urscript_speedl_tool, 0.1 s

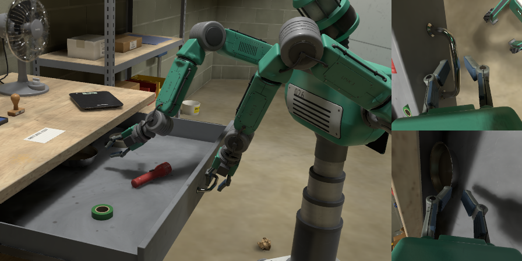R -257 625 1511, -77 59 23, 57 81 -17, 21. L 103 645 1334, -25 89 37, 93 32 -16, 29. Base. Camera 1442, 2 33 94, 100 -7 0

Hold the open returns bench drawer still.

speedl(in_tool([-0.006, -0.014, 0.082, 0.11, -0.07, -0.05]), a=5) # right
rq_move(208) # right
speedl(in_tool([0.003, 0.011, -0.001, 0.00, 0.00, 0.00]), a=5) # left
rq_move(255) # left
set_base([0.000, 0.000, 0.00])
